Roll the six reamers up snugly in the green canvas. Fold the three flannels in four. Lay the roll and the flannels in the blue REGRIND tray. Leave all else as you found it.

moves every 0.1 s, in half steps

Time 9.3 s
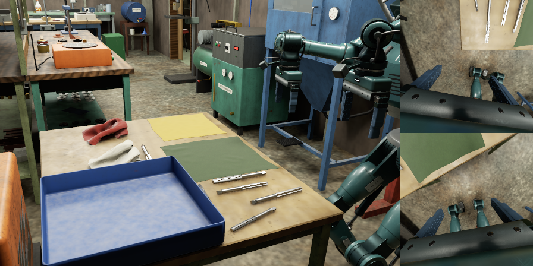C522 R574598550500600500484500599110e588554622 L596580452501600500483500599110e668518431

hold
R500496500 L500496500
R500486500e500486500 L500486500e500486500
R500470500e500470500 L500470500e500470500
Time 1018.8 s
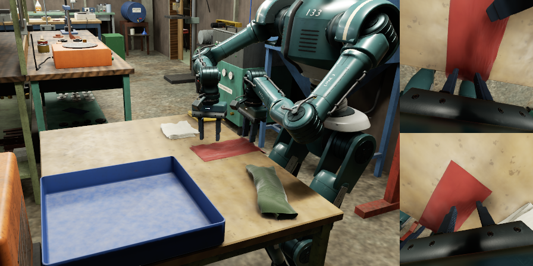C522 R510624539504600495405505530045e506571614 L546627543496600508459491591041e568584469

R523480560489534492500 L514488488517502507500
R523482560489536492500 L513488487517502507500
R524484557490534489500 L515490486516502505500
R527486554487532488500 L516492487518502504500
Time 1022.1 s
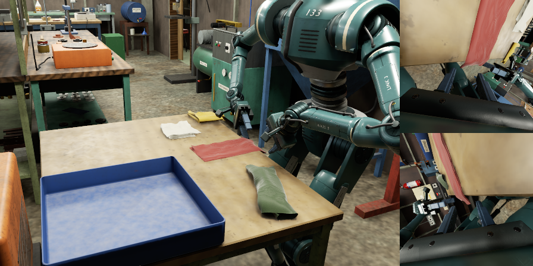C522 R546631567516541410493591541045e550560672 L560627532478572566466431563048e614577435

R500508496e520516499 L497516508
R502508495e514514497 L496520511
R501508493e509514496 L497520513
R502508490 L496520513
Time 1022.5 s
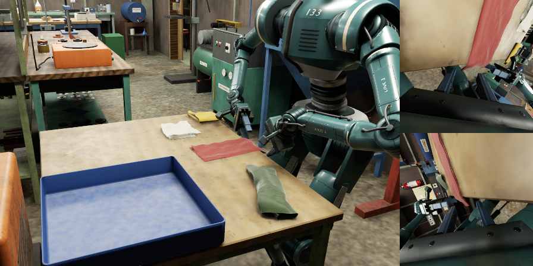C522 R547633565516541410493591540045e553564671 L560631535478572566466431564048e613579437

R503506487 L496518513
R503504483 L494514514501500502500
R503502479 L493512517
R504500476 L493508517
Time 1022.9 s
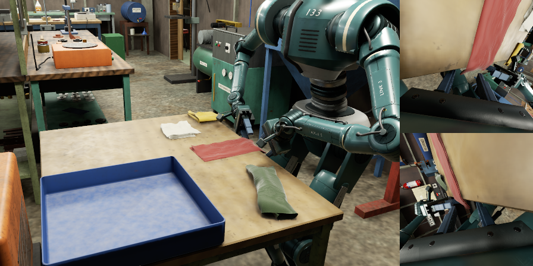C522 R547634561516541410493591540045e552567669 L558634538478571567466430563048e612583440

R504500478 L492504520
R504500482 L490500521
R504500485 L492498520
R504500489 L495500512
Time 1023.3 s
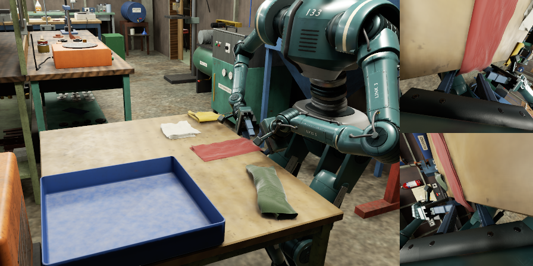C522 R548634557516540410493591540045e551569668 L557634542478571567466430563048e609586444

R499500494 L496500506
hold
R500500500
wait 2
L500500500500500500516
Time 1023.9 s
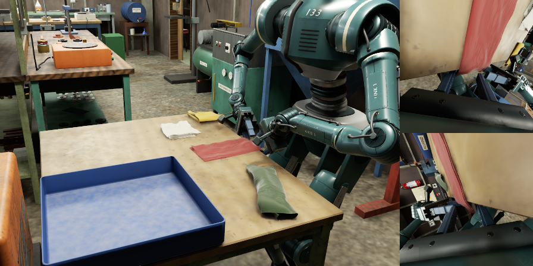C522 R548634557516541410493591540045e551570667 L556634543478571567466430563048e609586444

hold
hold
hold
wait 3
L500500500499502498500
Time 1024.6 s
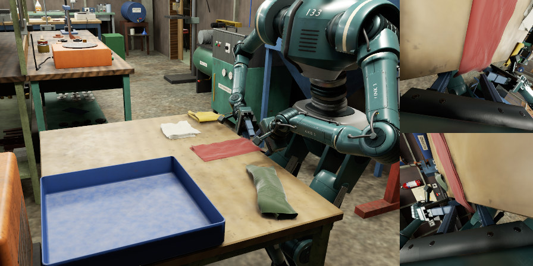C522 R548634557516541410493591540045e551570667 L556634543478571567466430563064e609586444

L501500502
L499500503
L500500504
L498500505
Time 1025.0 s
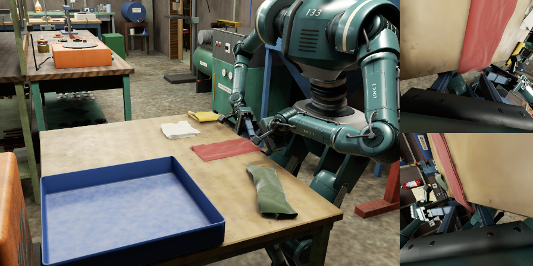C522 R548634557516541410493591540045e551570667 L556634543479572567466431564064e608587445

L498500505
L497500504
hold
hold
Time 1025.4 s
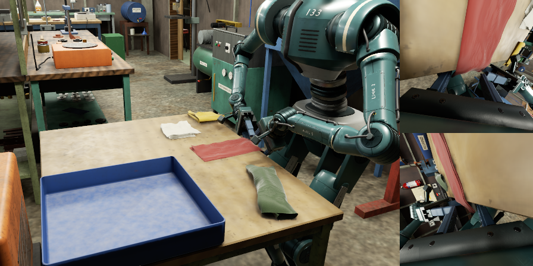C522 R548634557516541410493591540045e551570667 L556634544479572567466431564064e607587445

hold
R500500500500500500497 L500500500500500500497
L500498500503500501500
L501496497505500502497
R500500500500500500497 L501494497505500502497
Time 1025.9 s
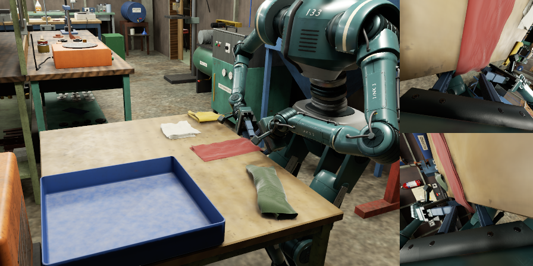C522 R548634557516541410493591540039e551570667 L556634544478570568467429562058e608587445

R500498500 L502492499506500504497
R500498500500500500497 L501492497506502504497
L501492497508502503497
R500500500500500500497 L501492497508500503497
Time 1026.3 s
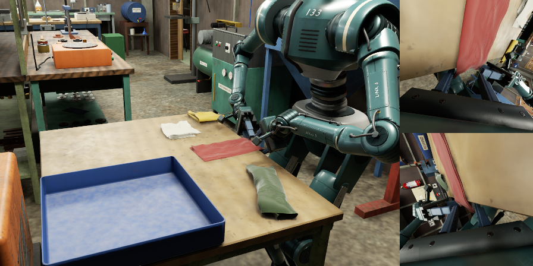C522 R548634557516541410493591540036e551569667 L556632543478566571469426559054e609585443

L501492497506500504497
R498498501500500500497 L501492497508502503497
L499494498508502503497
R500498500500500500497 L499494498505502502497
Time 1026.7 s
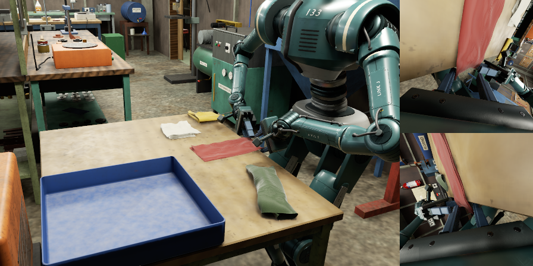C522 R548633557516541410493591540027e551569667 L556630543476561575471422555046e610583441

L501492497505502502497
R500500500500500500497 L501492497508500503497
L501494497508500503497
R500498500500500500497 L501494497506502504497
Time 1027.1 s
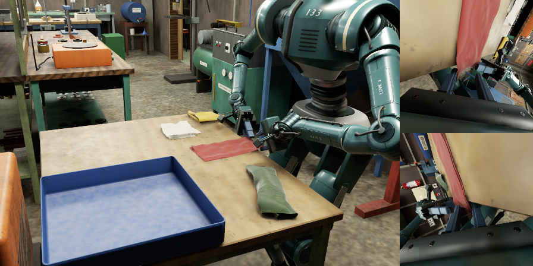C522 R548633557516541410493591540024e550569667 L556629542476558578473419551042e610582440

L501494497505502502497
R500498500500500500497 L502496499503500501497
L502498499500500500497
R500498500500500500497 L502498499500500500497
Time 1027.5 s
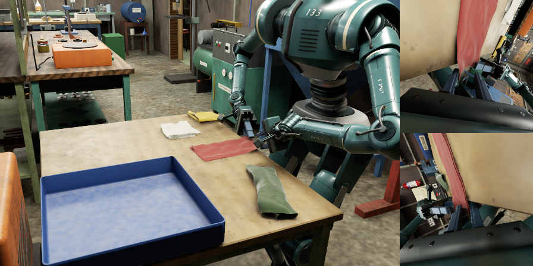C522 R548633557516541410493591540015e550569668 L556628542476556579474417550034e610581439

L501500497500500500497
R498500501500500500497 L501500497500500500497
L501500497500500500497
R500500500500500500497 L499500498500500500497
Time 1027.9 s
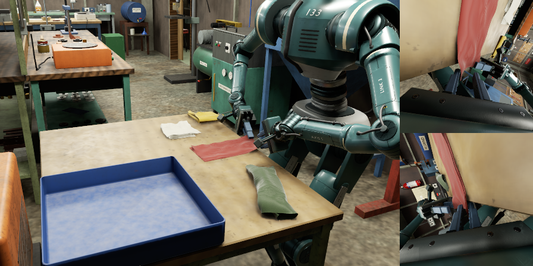C522 R548633557516541410493591540008e550569668 L556628541476556579474417550029e611580438

R500498500 L501500497500500500497
R500498500500500500497 L501498497500500500497
L502498499500500500497
L500500500500500500497
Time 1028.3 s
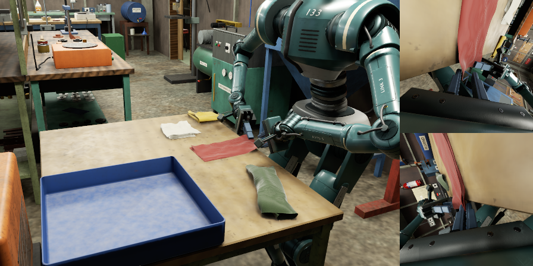C522 R548632557516541410493591540003e550569668 L557628541476556579474417550024e611580438

R500500500 L499500498500500500497
R500498500 L501500497500500500497
L501500497500500500497
L502500499500500500497
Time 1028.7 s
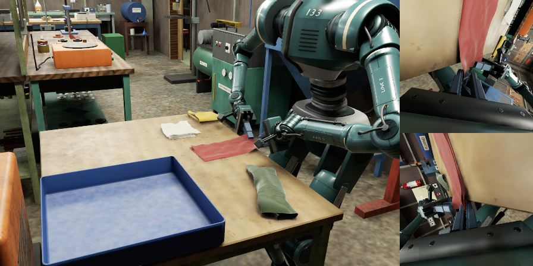C522 R548632557516541410493591540003e550568668 L557628541476556579474417550018e611579438

L500500500500500500497
L500498500500500500497
L500500500500500500497
L499500498500500500497
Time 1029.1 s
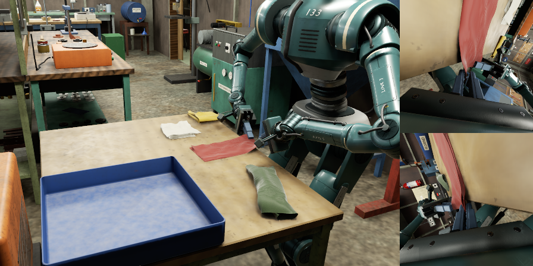C522 R548632557516541410493591540003e550568668 L557628541476556579474417550011e611579438

L500500500500500500497
L500500500
L500500500500500500497
L500500500
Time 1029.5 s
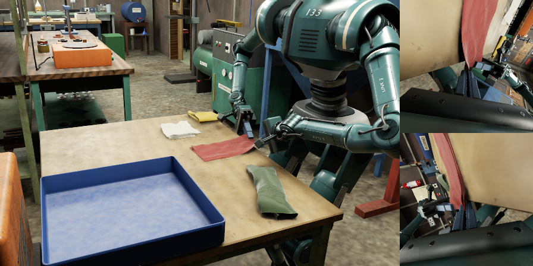C522 R548632557516541410493591540003e550568668 L557628540476556579474417550003e611579437

hold
hold
R500500500500500500497 L500500500500500500497
hold
hold
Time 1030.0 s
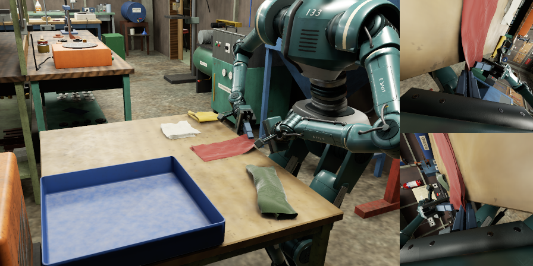C522 R548632557516541410493591540003e550568668 L557628540476556579474417550003e611579437

R500500500500500500504 L500500500500500500504
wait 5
R500498500501500502500
R499496498504498500500 L499496498499498498500
R498488496511496499500 L498492496496496497500
R498482496516494501500 L496488496493496495500
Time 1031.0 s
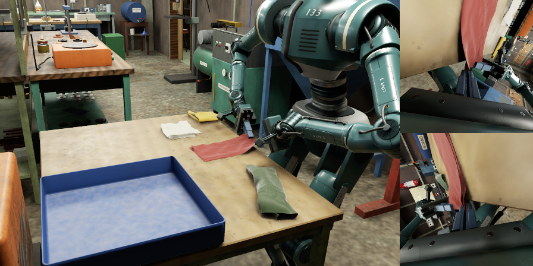C522 R548632557517543411493590542003e546566667 L557627540475556579473418550003e612579438

R498482496518494500500e427458488 L496488496493494495500
R495482498517496498500e436462483 L493488495495492494500
R495482498516498496500e448466486 L493490495496492493500
R495482498515498495500e466476490 L496490496496492491500
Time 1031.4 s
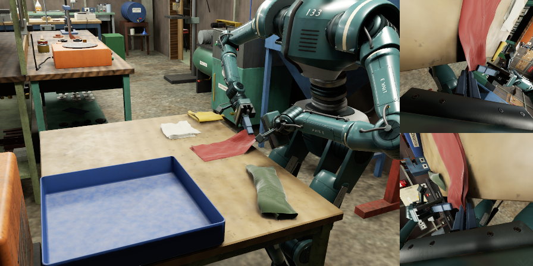C522 R547627556520554418491584553003e532558664 L555624539474561575466422552003e612580438

R491482496518502491500e484488495 L493488495495488489500
R486482494520508486500 L487484493496482484500
R480480492522516482500 L482484491500478478500e490502503
R479480490521518478500 L481486489501474475500e488502504
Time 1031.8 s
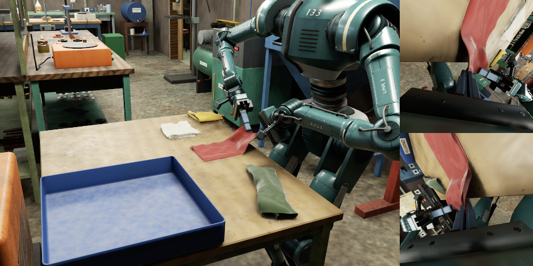C522 R545623555521562424500578563003e530557663 L554622538473566571454427550003e611581439

R479482490520520477500 L481486489501474475500
R481482489519520475500 L481486489503474474500
R481482489520518477500 L479486490503472474500
R479482490520518477500 L479486488501472475500
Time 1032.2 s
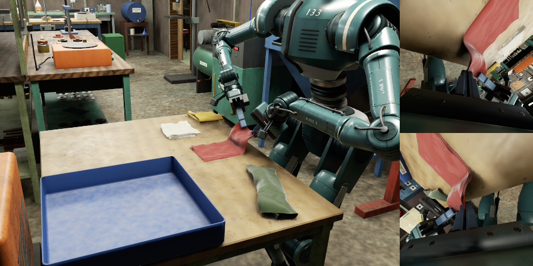C522 R540619552523569432524564573003e527558661 L549618535473570566430439536003e609582440

R480482492520520477500 L481486489501474475500
R480484492519520475500 L481488489504474476500
R479486490517522476500 L481490489505472475500
R480490492513524478500 L481492489505472475500
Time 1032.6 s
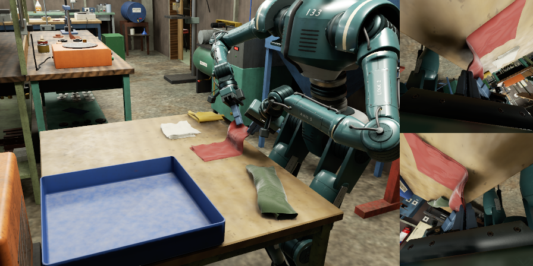C522 R536615550526574438546548575003e524559658 L545616533473573563414452519003e606584442

R480492492512526479500 L481492489506472477500
R480494492511526477500 L481494489509474478500
R480496492511528477500 L483496488509474478500
R480496492511528477500 L482496487508472476500
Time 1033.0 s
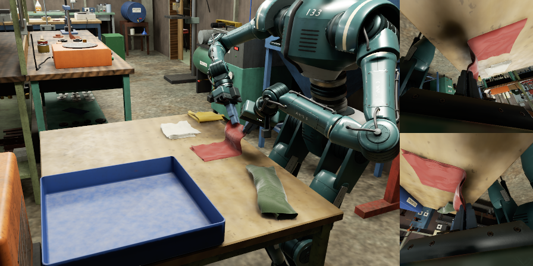C522 R533614548527574438564534569003e522561656 L541614532474574562406466501003e605585443

R480496492510528479500 L480494488508472476500
R479496493510528479500 L481494489509472478500e492500502
R479496493512528479500 L481496489509472478500
R479494490511526477500 L481496489509472478500
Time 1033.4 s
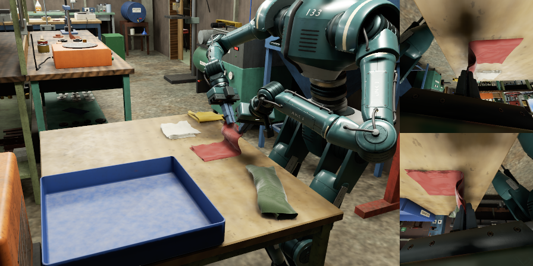C522 R529613546526574438581518556003e521562654 L537613529474574562404483480003e604586444

R479496490509526478500 L481496489509474478500
R479496493510528479500 L480496488509472478500
R478498491512528479500 L479498488509472478500
R474502488511528477500 L476500488511474477500
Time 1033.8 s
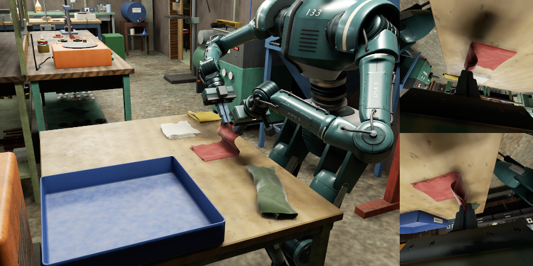C522 R524612544526574439593497536003e520563651 L532612527473574562410503457003e603587446

R470504488509528478500 L470504486509474478500
R469506487509528478500 L469508487508472476500
R467510488510526479500 L469508487508472476500
R467510488512526479500 L466510486509472478500
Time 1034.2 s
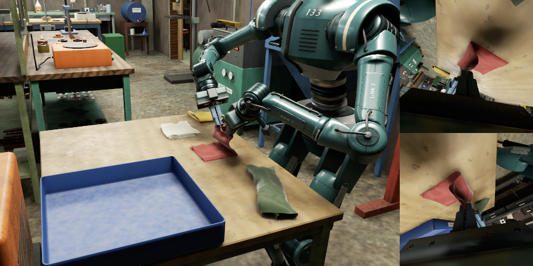C522 R518613541526574438596481518003e518565648 L527614525474574562420520443003e600588448

R464510487512528479500e486504480 L466510486510474479500e495526534
R465512484509528478500e486504480 L466510486509474478500e503554572
R466516486507526479500 L466516486509474478500e505562594
R466520486508524480500 L466524486507474479500e499550592
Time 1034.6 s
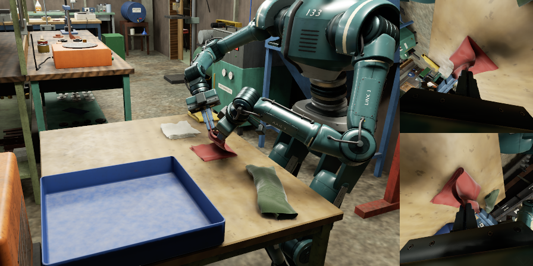C522 R510616538527574438593463495003e515567643 L518616521474574562439538430003e599597461

R466522486508522485500 L469526487506478481500e493534575
R471522488506518486500 L474524488505482484500e490520556
R479518493506512490500 L479518490504486489500e492512538
R489510496504506494500 L488510495e495506521
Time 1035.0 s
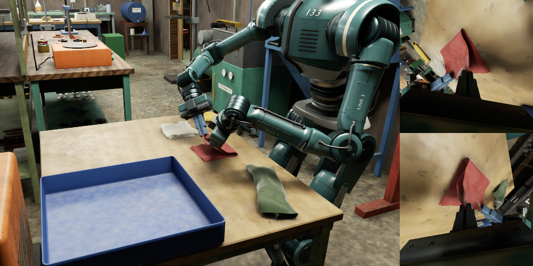C522 R504620535526574438587454481003e514569639 L512621518474574562454547425003e597602474

R495504498 L495504498
R497502499500502500500
L500500500500500500500
hold
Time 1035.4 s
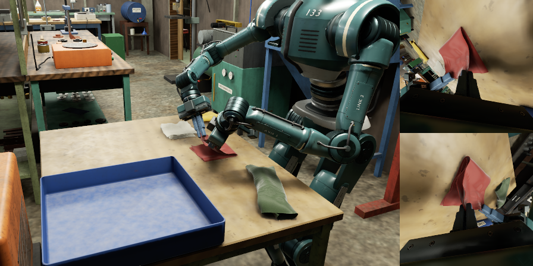C522 R503621535526574438586453480003e514569638 L512622518474574562455547424003e597603475

hold
L499500498e499502507
R498504501501500497500 L497504499501498497500e496504515
R495510498502500495500 L495508498502498495500e492502520
R491514496503500492500 L492514497503500492500e487500518
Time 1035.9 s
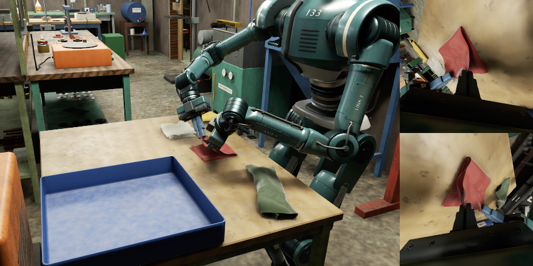C522 R503622535528574439585451479003e514570637 L511622518475574562457549424003e596603477

R488518495504500491500 L491518496504500489500e483498511
R487520496504500491500 L489518496504500489500
R488520495504500494500 L491520496
R489518496 L491520496501500497500
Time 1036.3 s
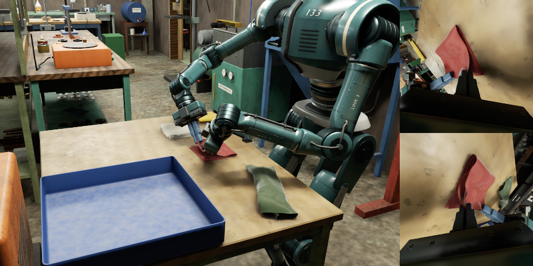C522 R500625534532574441582447478003e513572633 L509626517479574564460553425003e593603479

R495512498 L494514496
R496508500
L500502500
hold
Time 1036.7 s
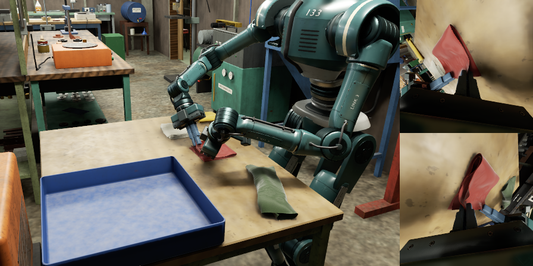C522 R499628534532574441582447478003e513573632 L508628516480574564460554426003e593602479

hold
hold
R500500500500500500514 L500500500500500500515
hold
hold
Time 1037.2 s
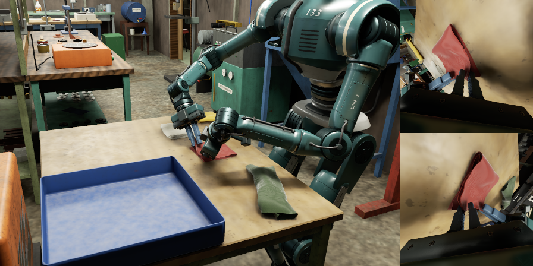C522 R499628534532574441582447478011e513573632 L508628516480574564460553426011e593602479

hold
hold
R500498500 L500498500
hold
R500498500
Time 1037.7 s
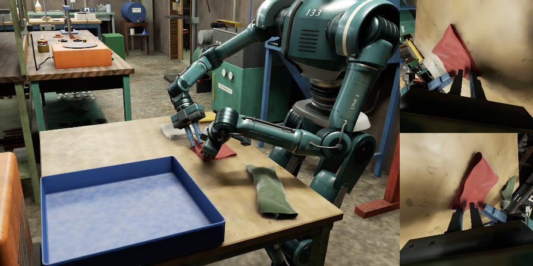C522 R499628534532574441582447478017e513573632 L508628516480574564460553426018e593602479

L500498500
R500498500
hold
R500498500
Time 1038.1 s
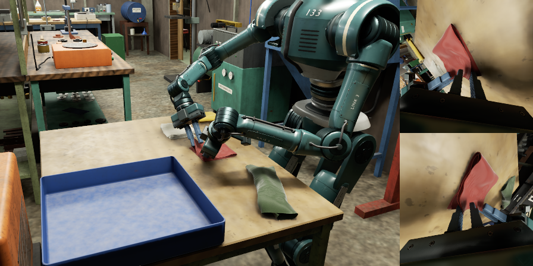C522 R499627534532574441582447478017e513572632 L508628516480574564460553426018e593602479

R500498500499502498500 L500498500
hold
R498498505 L500498496
R494496514 L504498489
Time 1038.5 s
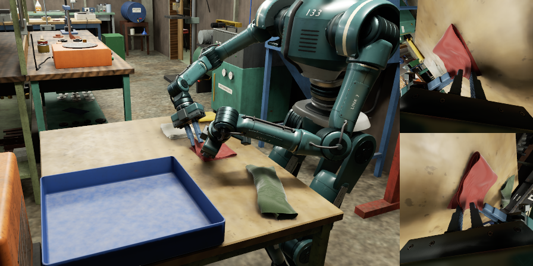C522 R499627534532574441581446478017e513572633 L508628516480574564460553426018e593602479

R491492522 L506496486
R490490525 L508496485
R490490525 L507496483
R490488525 L508492480
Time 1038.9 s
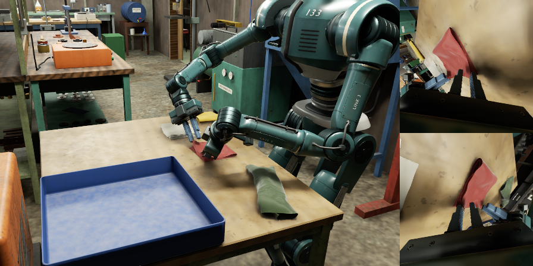C522 R497625539532574441581446477017e513570636 L510627513480574564460553426018e594602477

R491486522 L508488480
R491484522e496480515 L508486480
R489484523e496480513 L508486480
R489486523e501486515 L508486480
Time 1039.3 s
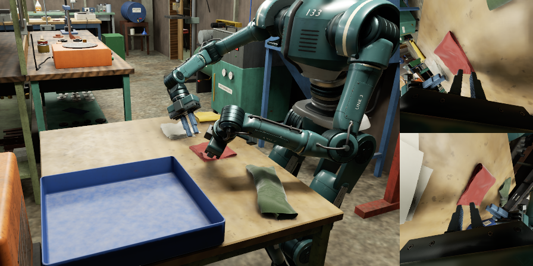C522 R495622543532574441581446478017e513567640 L511624509480574564460553426018e595602475

R492488520 L507488483
R496492513 L505494488
R496496506 L502498495
L501498497
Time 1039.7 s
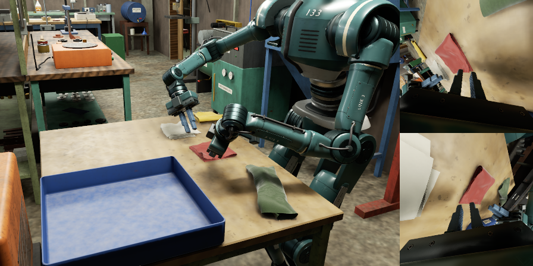C522 R493620547532574441581446478017e514565642 L513622506480574564460553426018e596602473

R500500500
L500500500
hold
R499500503501498502529 L501500502498500501530
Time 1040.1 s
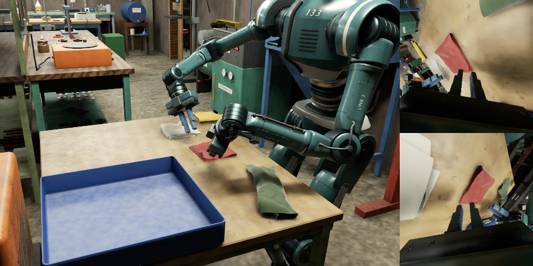C522 R493620547532574441581446478017e514565642 L513622506480574564460553426018e596602473

L501500502498502501500
R496500509504496504500 L502500508497504504500
R492500520508490512500 L501500515493510508500
R489498528509484518500 L504498525487514511500
